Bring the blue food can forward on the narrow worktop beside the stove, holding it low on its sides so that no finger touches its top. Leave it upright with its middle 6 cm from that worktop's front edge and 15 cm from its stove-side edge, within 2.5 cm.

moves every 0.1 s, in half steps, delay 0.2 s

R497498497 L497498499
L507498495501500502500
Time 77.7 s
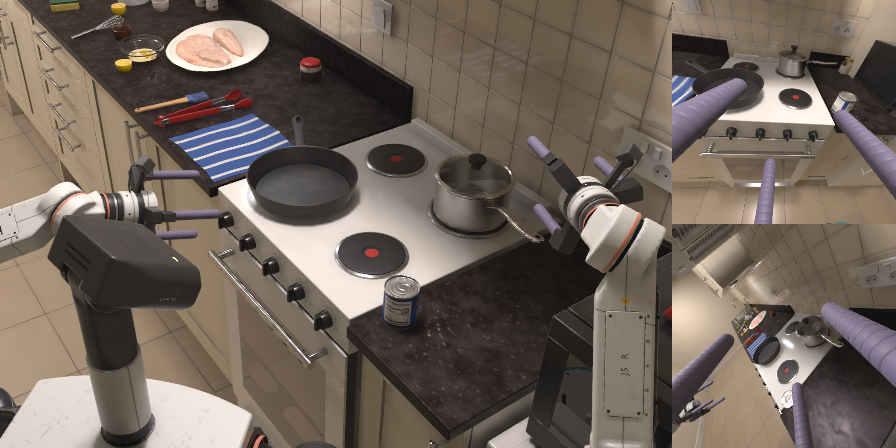C535 R585661515490518598597481513116e584732399 L440715561583528548555466423116e300721493

L520500490501502504500
L545502483503506509500
L573506477504510518500
L593506470507512523500
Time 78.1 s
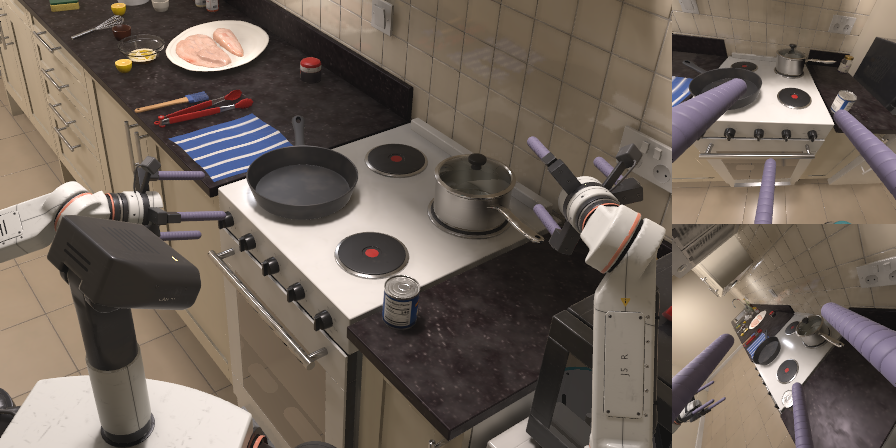C535 R585661515490518598597481513116e584732399 L444715560583530547555468423116e301720495

R499498498 L600508465508514527500
L597508464509516531500
R497496497 L593506463510516533500
L587506465509516531500
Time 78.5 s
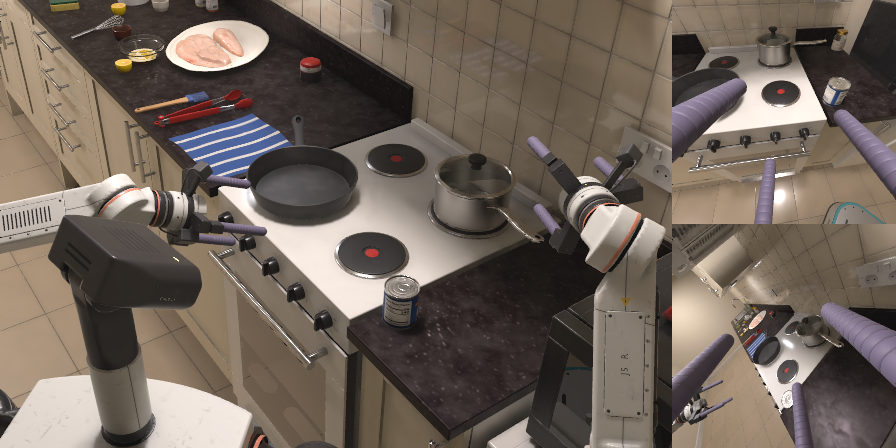C535 R586661515490518598597481513116e584732399 L465717554581543540551482416116e316711509

L586508466509518531500e606448537
L584510467509518531500
L584512467509516531500
L584514467510516533500
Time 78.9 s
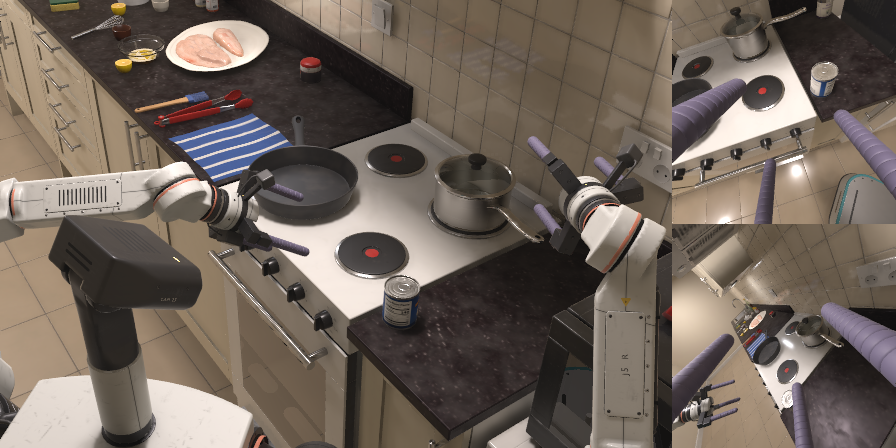C535 R586661515490518598597481513116e584732399 L485719547573559533542500409116e338698519

L586514466510518533500
L585518470509516529500
L586522472508514527500
L583528477508514527500
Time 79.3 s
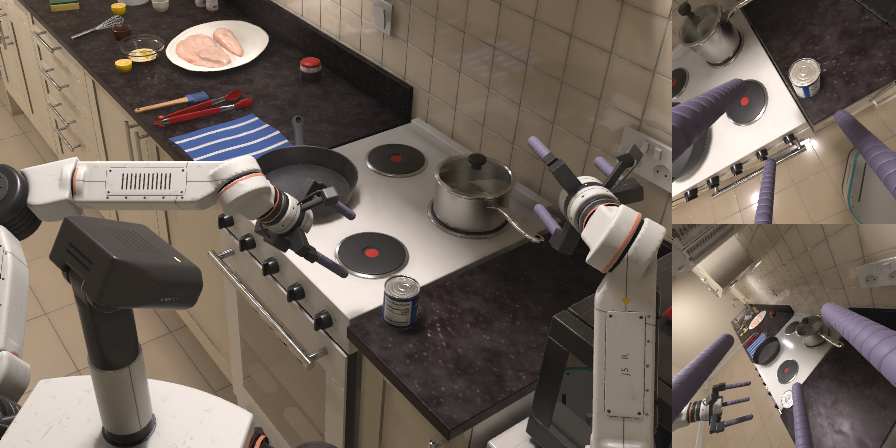C535 R586661515490518598597481513116e584732399 L504723540560574529527515405116e364686521

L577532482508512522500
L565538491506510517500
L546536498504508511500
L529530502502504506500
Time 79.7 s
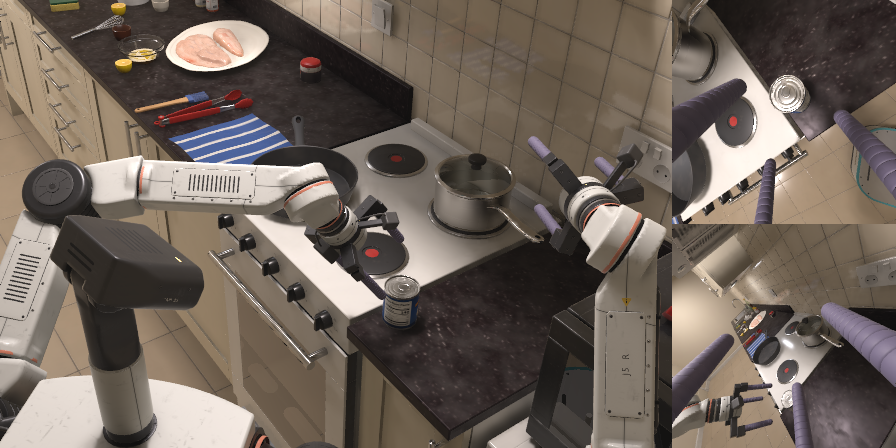C535 R586661515490518598597481513116e585731399 L523730536548583528514525404116e391681517

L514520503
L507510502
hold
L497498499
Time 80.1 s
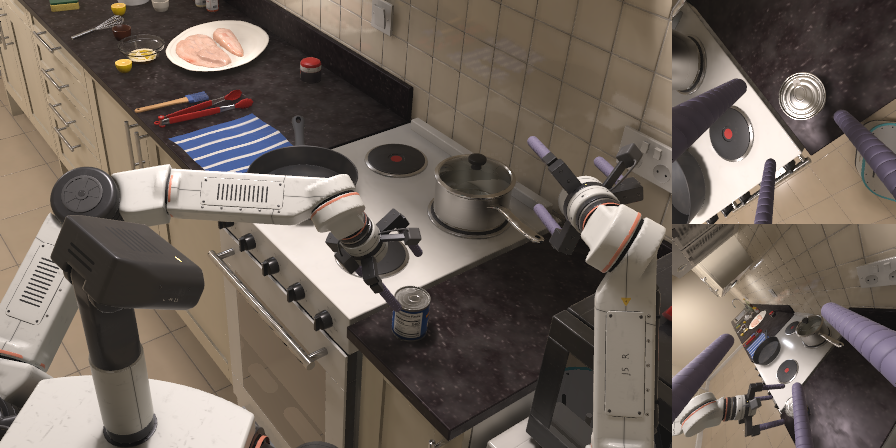C535 R585661515490518598597481513116e585731399 L529737537545585528510526404116e401684516

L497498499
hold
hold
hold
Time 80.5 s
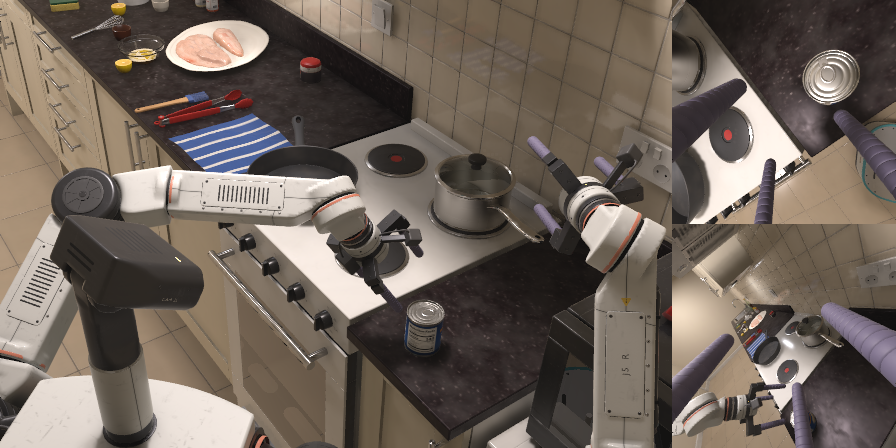C535 R586661515490518598597481513116e585731399 L529737537545585528510526404116e401684516

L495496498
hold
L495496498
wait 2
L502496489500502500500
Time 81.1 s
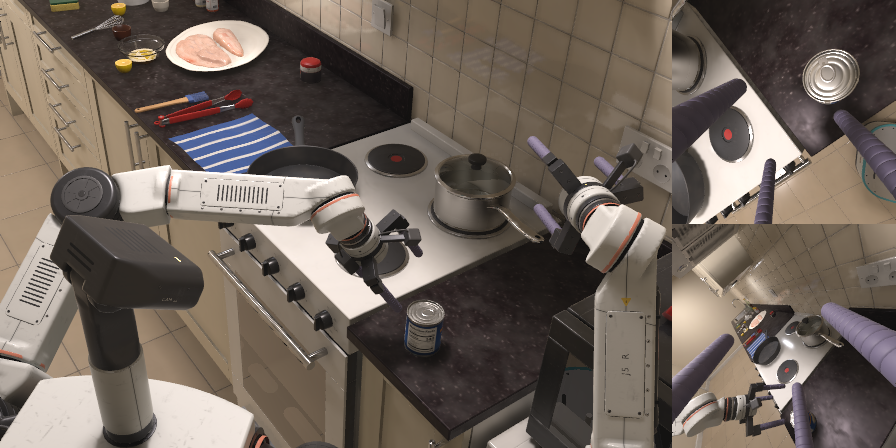C535 R585661515490518598597481513116e585731399 L529737537545585528510526404116e401684516

L511498477500504500500
L523502459502510499500
L534508447502516499500
L545526449500520500500
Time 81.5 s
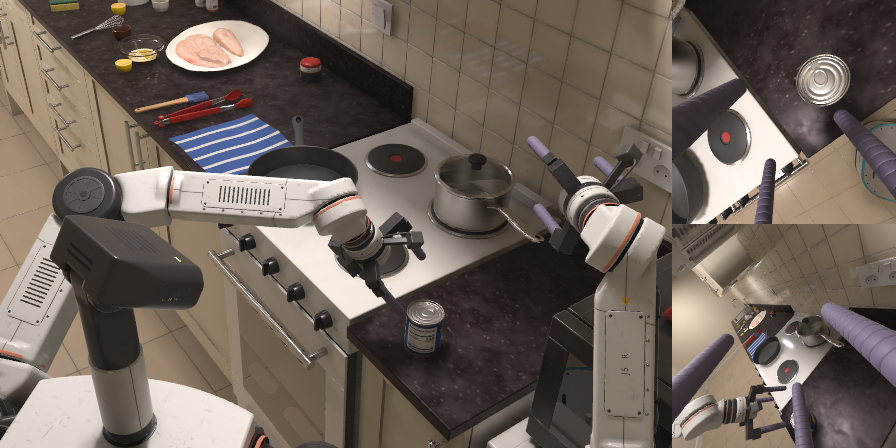C535 R585661515490518598597481513116e585731399 L531737533546585527508526404116e402684516

L552542461500518500500
L549556477500512500500
L543560495
L533552503499502498500
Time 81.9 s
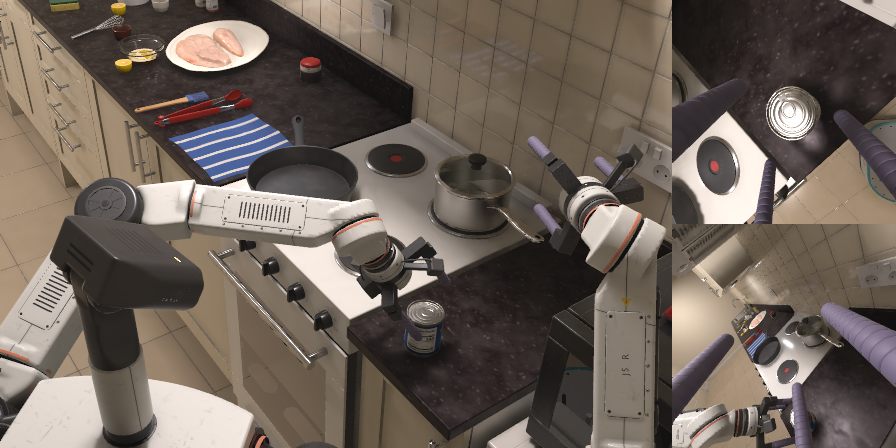C535 R586661515490518598597481513116e585731399 L541744524548585521495527404116e410688515

L522538502
L514524503
L510516503502500499500
L503506501
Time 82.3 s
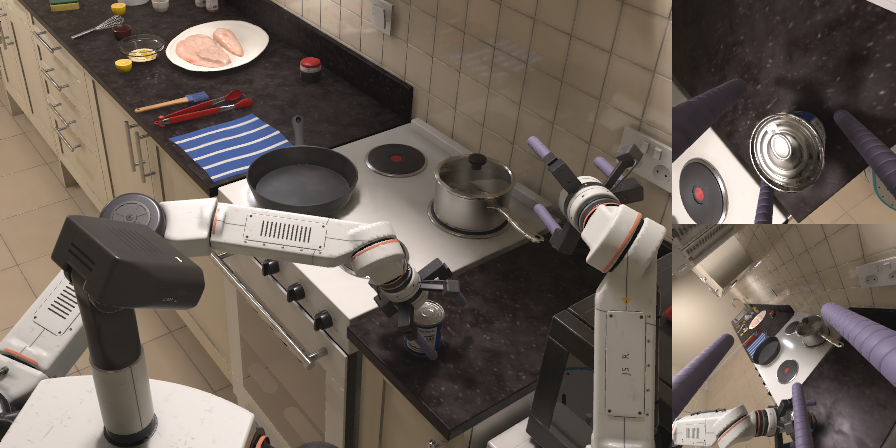C535 R586661515490518598597481513116e585731399 L548755525549585520494526404116e418695514

hold
hold
L497498499500500500460
L497498499500500500460
L497498497500500500460
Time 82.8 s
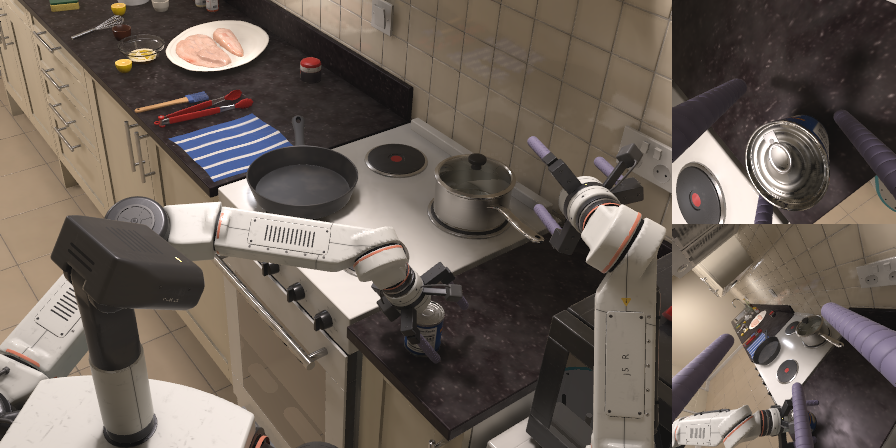C535 R585661515490518598597481513116e585731399 L550756525549585520494527404116e419697514

L497498497500500500460
hold
hold
L497494499
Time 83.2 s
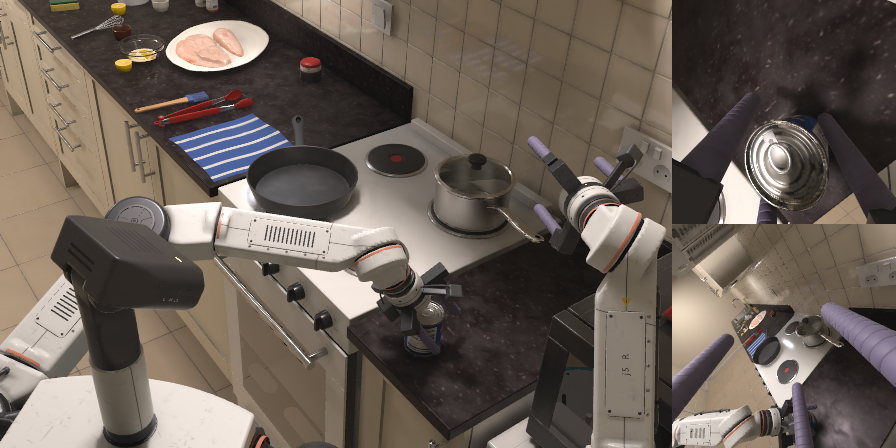C535 R586661515490518598597481513116e585731399 L549757525549585520493527404079e419697514

L499482496
L497470493
L495464487
L494466483
L495480487
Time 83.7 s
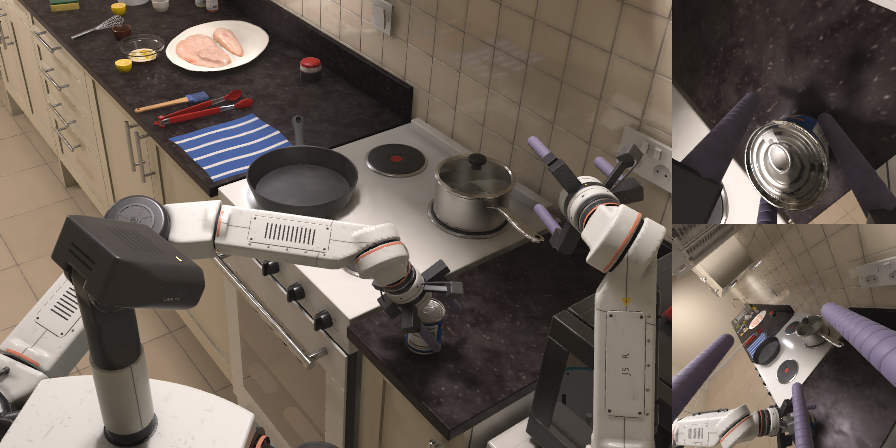C535 R586661515490518598597481513116e585731399 L550754524549585520493527404079e419695514

L497490493
hold
hold
L496494489
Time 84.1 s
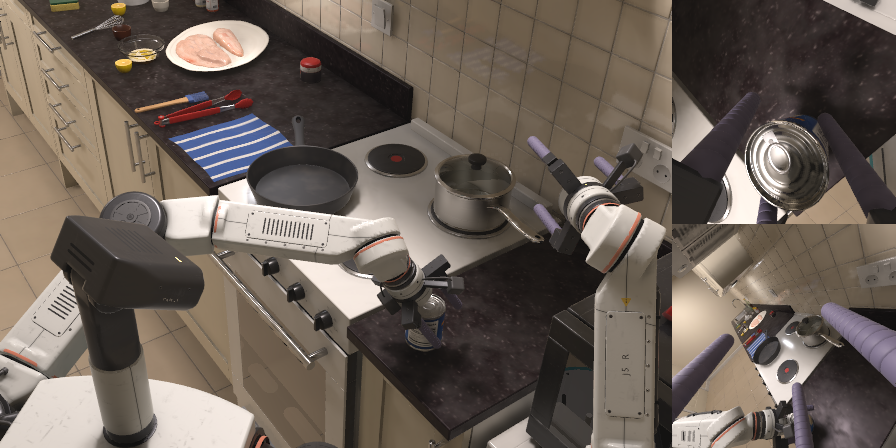C535 R585661515490518598597481513116e585731399 L549750522549585520494527404079e419693513

L494492479
L493500464
L492512456500498500500
L494524468
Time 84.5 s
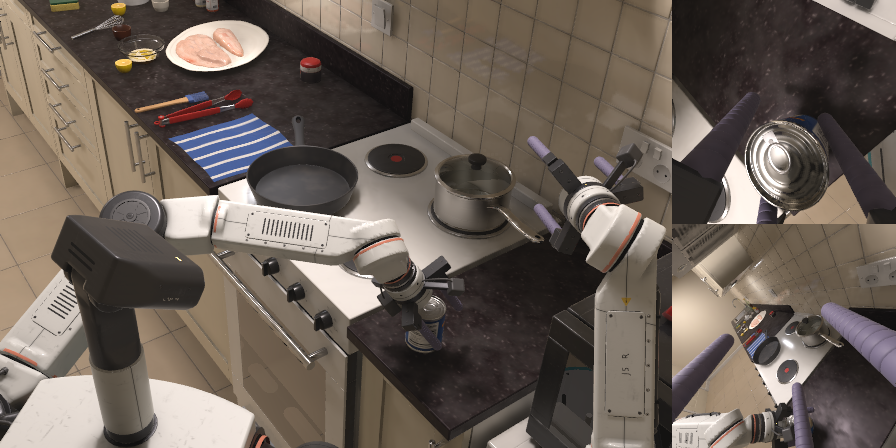C535 R586661515490518598597481513116e585731399 L549750520549585520494527404079e419692512

L495528487500498500500
L496524495
L497514497
L497504497
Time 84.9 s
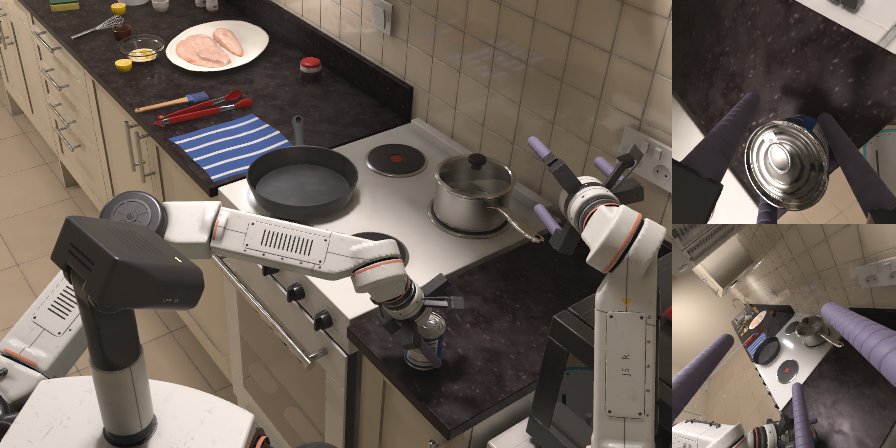C535 R586661515490518598597481513116e585731399 L549755514549585521495527404079e419693512

hold
hold
hold
L497502499499500498537
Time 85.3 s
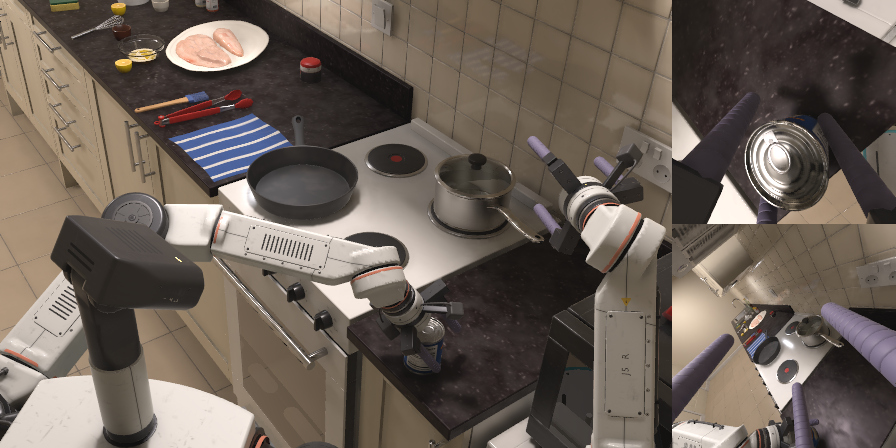C535 R585661515490518598597481513116e585731399 L548757514549585521495527404079e420694513

hold
hold
L497496499
hold
hold
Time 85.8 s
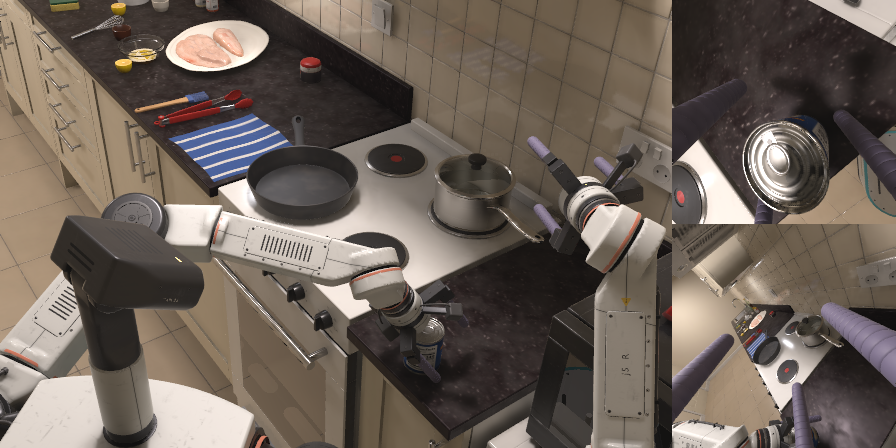C535 R586661515490518598597481513116e585731399 L548757514549585521495527404116e419694513

L495492498
L490482495
L479466491
L467446485
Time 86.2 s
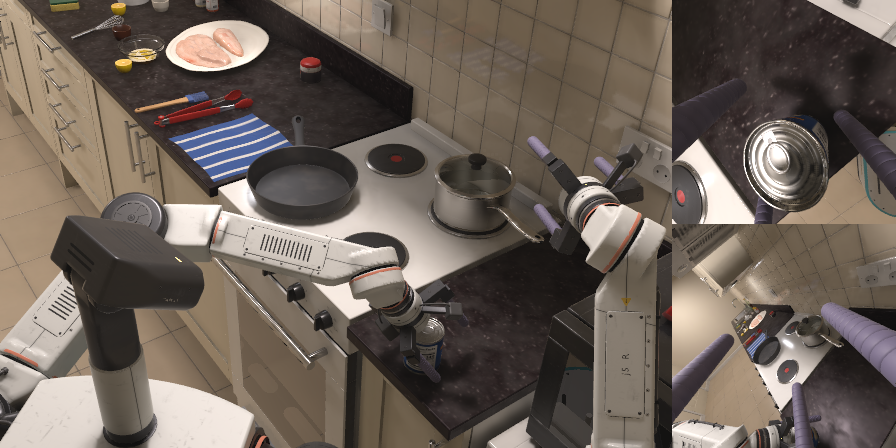C535 R586661515490518598597481513116e585731399 L548757514549584521495527404116e419694513

L457428482
L452418480
L451418478
L456424478
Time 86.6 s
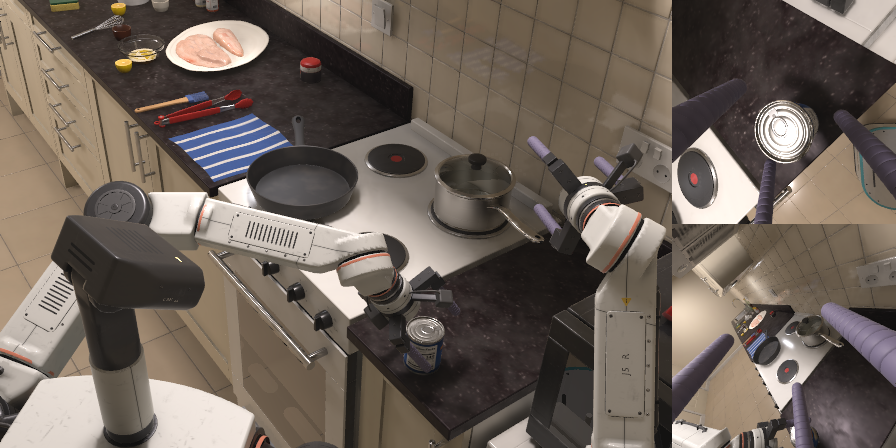C535 R585661515490518598597481514116e585731399 L542746511550584521495527404116e413687513

L464438484
L475460490
L485478495
hold
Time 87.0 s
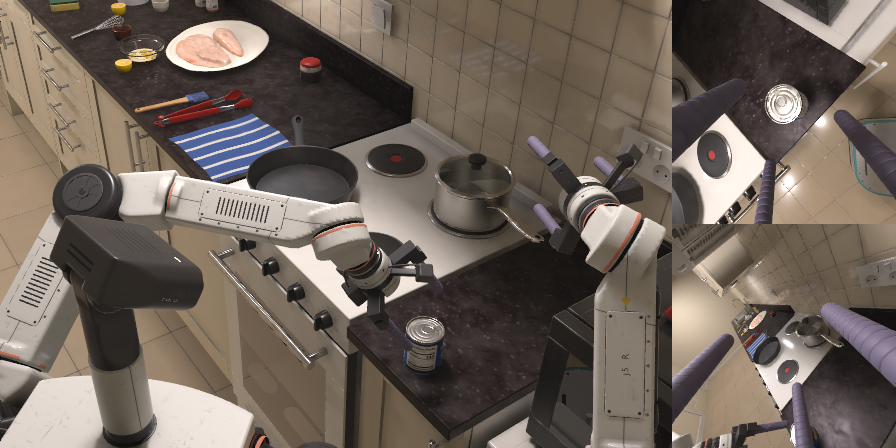C535 R585661515490518598597481513116e585731399 L532729507550584521495527404116e403678512

hold
hold
hold
hold
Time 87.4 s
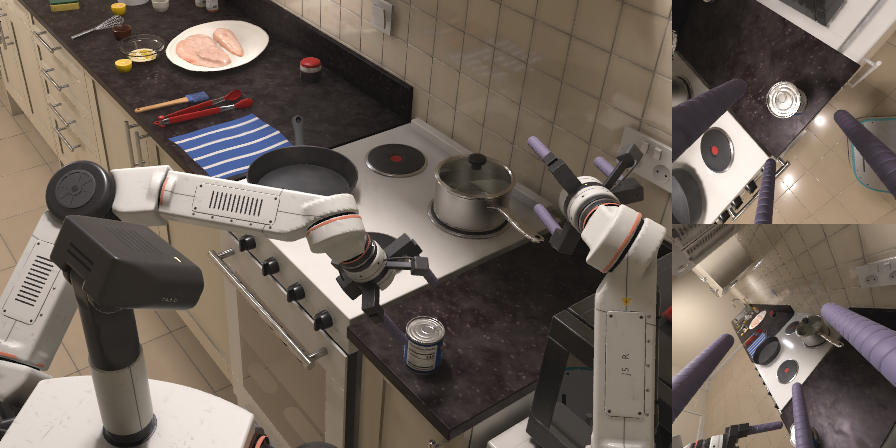C535 R586661515490518598597481513116e585731399 L531727507549584521495527404116e403678511

hold
hold
hold
hold
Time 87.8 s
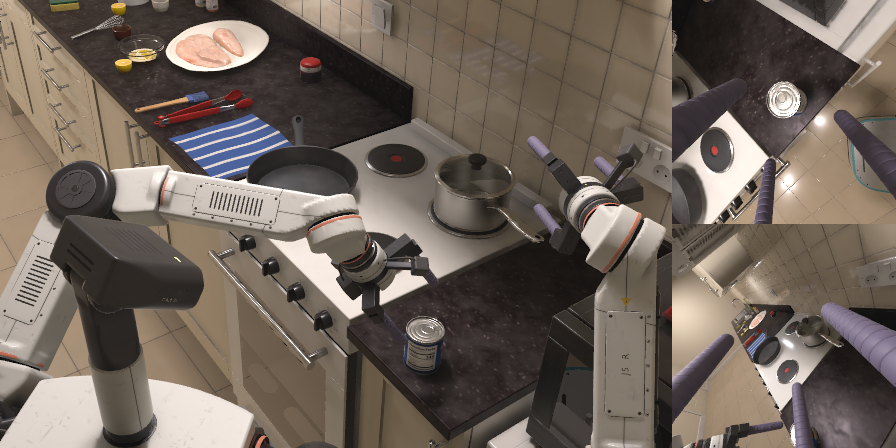C535 R585661515490518598597481513116e585731399 L531727507549584521495527404116e403678511

hold
hold
hold
hold
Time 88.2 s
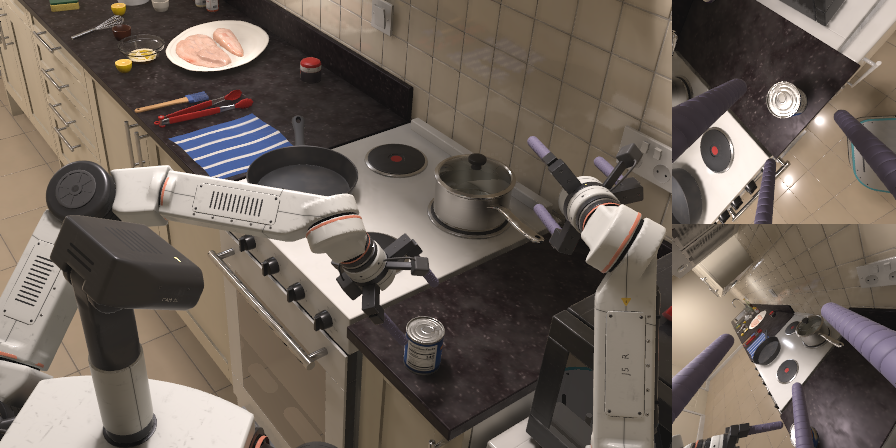C535 R586661515490518598597481513116e585731399 L531727507549584521495527404116e403678511

done
